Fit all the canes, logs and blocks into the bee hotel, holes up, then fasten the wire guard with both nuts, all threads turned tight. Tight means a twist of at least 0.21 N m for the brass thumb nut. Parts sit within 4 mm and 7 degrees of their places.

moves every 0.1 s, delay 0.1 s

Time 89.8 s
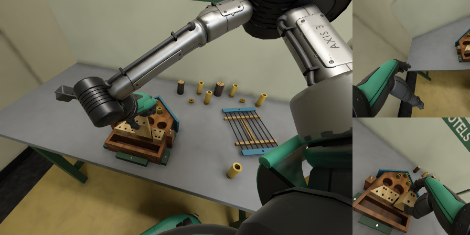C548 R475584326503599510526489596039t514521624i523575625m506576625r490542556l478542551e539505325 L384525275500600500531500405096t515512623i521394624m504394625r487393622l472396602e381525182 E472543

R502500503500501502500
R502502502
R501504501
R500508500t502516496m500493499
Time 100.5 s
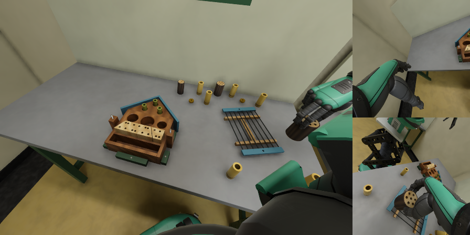C548 R601576323500600500403500474046t515517624i524578626m506578625r490542556l478542551e621528251 L384524275500600500531500405096t515512623i521394624m504394625r487393622l472396602e381525182 E472543

R432500513
R432500513
R433500513
R433500513
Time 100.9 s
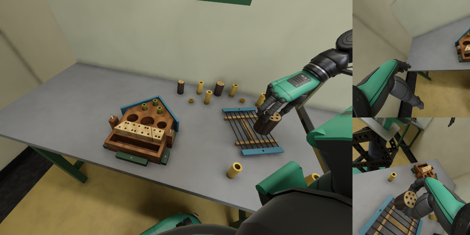C548 R574576328501600500403501474046t515517624i524578626m506578625r490542556l478542551e622528260 L384524275500600500531500405096t515512623i521394624m504394625r487393622l472396602e381525182 E472543

R433500513
R432500513
R432500513
R432500513
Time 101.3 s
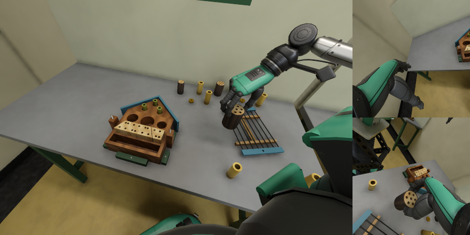C548 R547576333501600500403501474046t515517624i524578626m506578625r490542556l478542551e619528276 L384524275500600500531500405096t515512623i521394624m504394625r487393622l472396602e381525182 E472543

R432499513
R432499513
R432499513
R432500513500500501500e459504549
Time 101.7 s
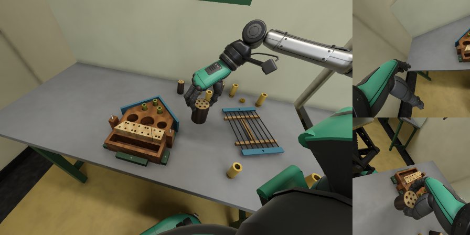C548 R520576338501600500403501474046t515517624i524578626m506578625r490542556l478542551e609531298 L384524275500600500531500405096t515512623i521394624m504394625r487393622l472396602e381525182 E472543

R433500513e453501546
R433500513
R435505512
R440511511
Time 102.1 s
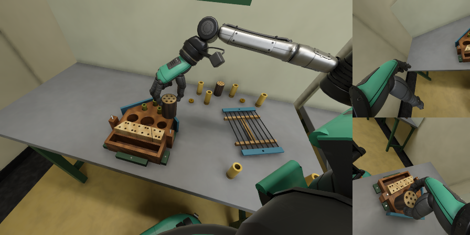C548 R493576343501600499404500474046t515517624i524578626m506578625r490542556l478542551e591532317 L384525275500600500531500405096t515512623i521394624m504394625r487393622l472396602e381525182 E472543

R457521508
R475528505
R491525503
R498516502
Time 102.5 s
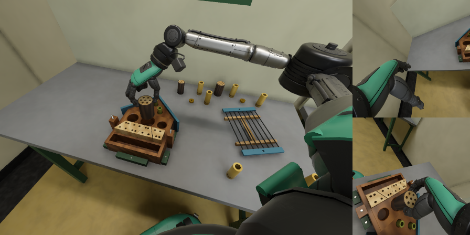C548 R476583346501600499404500474046t515517624i524578626m506578625r490542556l478542551e576536325 L384525275500600500531500405096t515512623i521394624m504394625r487393622l472396602e382525182 E472543

R500507501
R500504500e500498500
hold
R500500500
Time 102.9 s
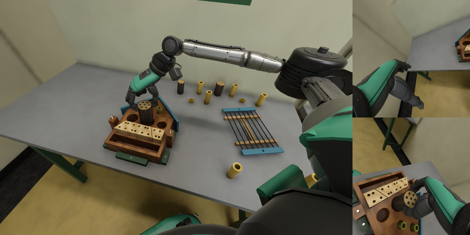C548 R475588346500600500404500474046t515517624i524578626m506578625r490542556l478542551e575537325 L384524275500600500531500405096t515512623i521394624m504394625r487393622l472396602e381525182 E472543

hold
hold
R501502499
R501505498
R501509498
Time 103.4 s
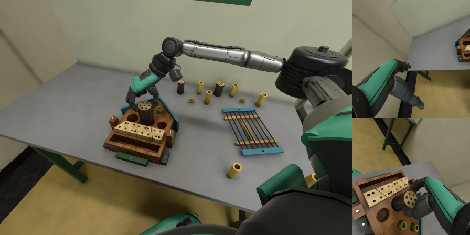C548 R475589346500600500404500474046t515517624i524578626m506578625r490542556l478542551e575537325 L384525275500600500531500405096t515512623i521394624m504394625r487393622l472396602e381525182 E472543

R500512500
R500519500
R500525500
R501526500t502516497r500501500
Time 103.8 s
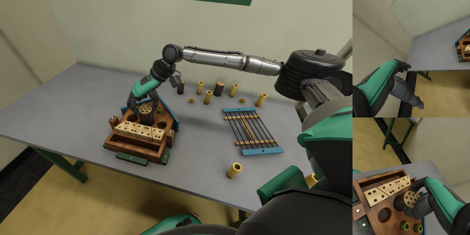C548 R475594346500600500404500474046t515517624i524578626m506578625r490542556l478542551e575539325 L384525275500600500531500405096t515512623i521394624m504394625r487393622l472396602e381525182 E472543

R501522500
R500515500
R500509499
R500503500
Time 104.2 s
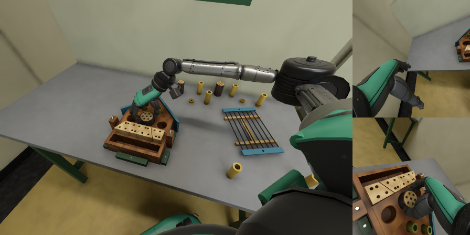C548 R475603346500600500404500474046t516517624i524578626m506578625r490543556l478542551e574543325 L384525275500600500531500405096t515512623i521394624m504394625r487393622l472396602e381525182 E472543

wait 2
R500500500t500508499i499496499m500496499
Rt499500500i500499500m500499500
Rt500499500i500501500m500501500
Rt500499500i500502500m500502500
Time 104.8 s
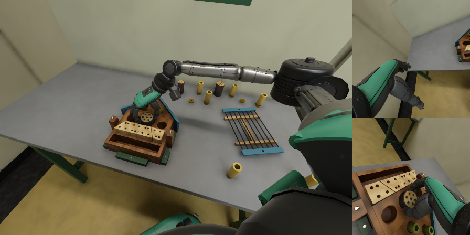C548 R475604346500600500404500474047t516516624i523578625m506579625r490543556l478542551e574543325 L384525275500600500531500405096t515512623i521394624m504394625r487393622l472396602e381525182 E472543

Rt500499500i500503500m500502500
Rt500498500i500503500m500503500
Rt500495500i500504500m500504500r500498503l500499503
Rm500503500r500497504
Rr500498507l501498506
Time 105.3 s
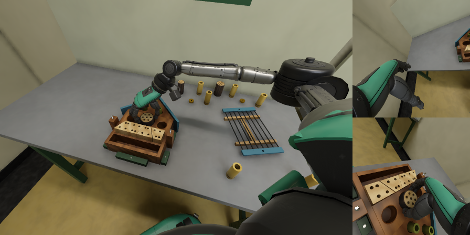C548 R475604346500600500404500474054t516513624i524582625m506582625r490543557l478541551e574543325 L384525275500600500531500405096t515512623i521394624m504394625r487393622l472396602e381525182 E472543

hold
R500495500t499499500r500500504l500500503
R500487500r500500502l500500502e501492501
R505474503500501501500t499500500i500499500m500499500r500500502l500500502
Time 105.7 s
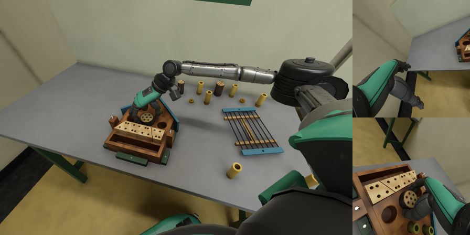C548 R475604346500600500404500474059t516510624i524584625m506584625r490540564l479539557e574543325 L384525275500600500531500405096t515512623i521394624m504394625r487393622l472396602e381525182 E472543

R514462510501503500500t500501500
R529463520502505500500r500500501
R543476531502508499500
R553490538503511499500
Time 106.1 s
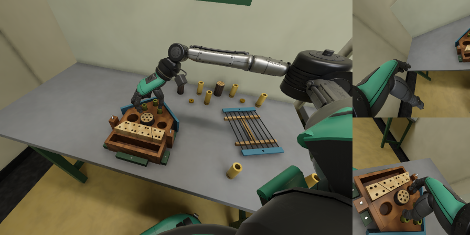C548 R480591350500600502403500477058t515510624i524583625m506583625r490540566l478539559e579538323 L384525275500600500531500405096t515512623i521394624m504394625r487393622l472396602e381525182 E472543

R556498541503512499500e529493483
R556500542504513500500
R556500542504514500500
R556500541504514499500
